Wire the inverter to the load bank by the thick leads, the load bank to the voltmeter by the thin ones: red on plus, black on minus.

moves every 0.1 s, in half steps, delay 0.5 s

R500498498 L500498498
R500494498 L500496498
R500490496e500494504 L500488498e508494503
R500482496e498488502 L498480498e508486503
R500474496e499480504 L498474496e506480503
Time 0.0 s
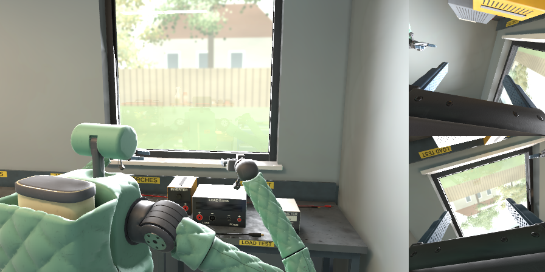C509 R534588608488507599401495489110e586676481 L415605712599507489511495599110e286670642

R498468496e499472504 L500470496e506474503
R500462498e499464504 L500462498e508466503
R500454498e500458504 L498454498e509460505
R500450498e503456508 L498450498e509458507
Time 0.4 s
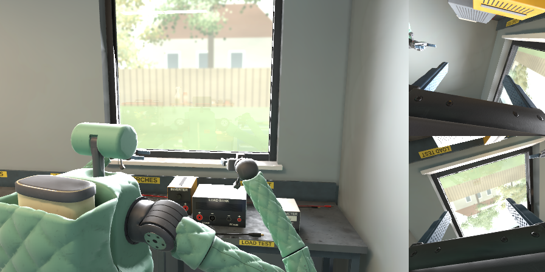C509 R534586608488507599401495489110e586674481 L415603712599507489511495599110e286668642

R500444498e505452511 L500444498e511456509
R500450498e503454508 L500448498e511458507
R500456496e499460504 L500456496e509462505
R500458496e499464504 L498458496e508462503
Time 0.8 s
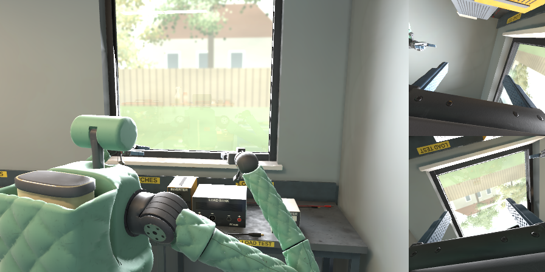C509 R534579608488507599401495489110e586668481 L415597712599507489511495599110e286663642

R498458496e499464504 L498458498e508462503
R500458498e499462504 L500456498e509460505
R500456498e500460504 L500456498e509460505
R500458498e499462504 L500458498e509464505
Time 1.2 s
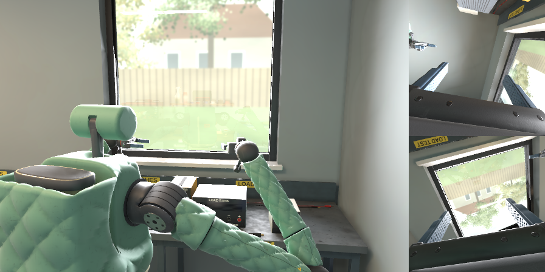C509 R534568608488507599401495489110e587658482 L415586712599507489511495599110e286653643

R500456496e499462506 L498456496e511462505
R500454496e501460506 L498454496e509462505
R498456496e501460506 L500456498e509462505
R500458498e499462504 L500458498e511462505
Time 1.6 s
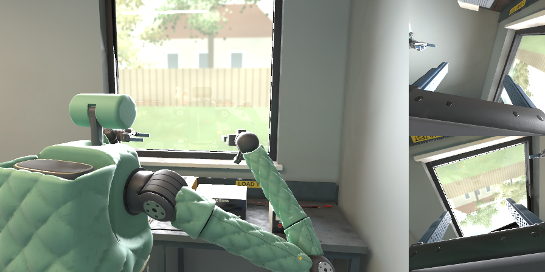C509 R534558608488507599401495489110e587646482 L415576712599507489511495599110e286641643

R500456498e499462504 L498456498e511462505
R500456496e499460504 L498454498e509460505
R500456496e501462506 L500456496e509460505
R500456496e501462506 L500456496e509462505
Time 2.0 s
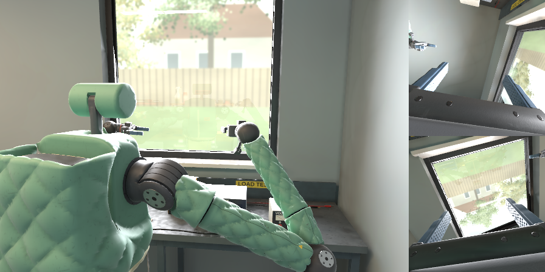C509 R534550608488507599401495489110e587639482 L415568712599507489511495599110e286635643

R500458498e499462504 L500458498e511464505
R498458498e499462504 L498458498e511464505
R498456496e499460506 L498454496e509460505
R500456496e499460506 L500454496e509460505
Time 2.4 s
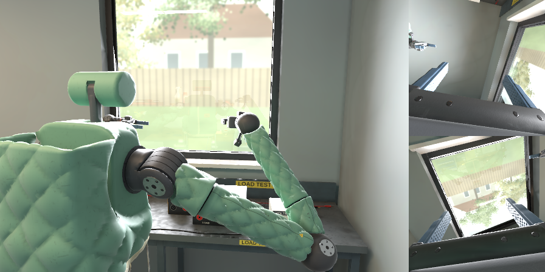C509 R534539608488507599401495489110e587628482 L415557712599507489511495599110e286623643

R500456496e499462506 L500456498e511462507
R500456496e499460506 L500456498e511462505
R500456498e501460506 L498456498e511462505
R500454498e501458506 L498454496e511460505
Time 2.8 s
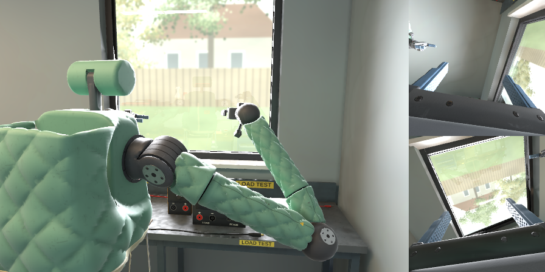C509 R534530608488507599401495489110e587619482 L415548712599507489511495599110e286614643

R500454496e501458506 L500454496e511458505
R498456496e499462506 L500456496e511460507
R500456496e499460506 L498456498e511462507
R500456496e499460506 L498454498e511460507
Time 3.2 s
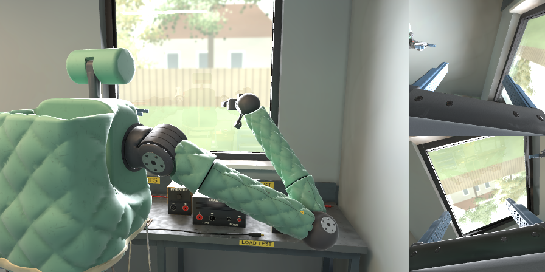C509 R534521608488507599401495489110e586610482 L415539712599507489511495599110e286605643

R500460496e499464504 L500460496e511464505
R500466496e496468502 L500466496e510466503
R500474496e494476501 L498474498e510472503
R498482496e497486504 L498480498e511484505
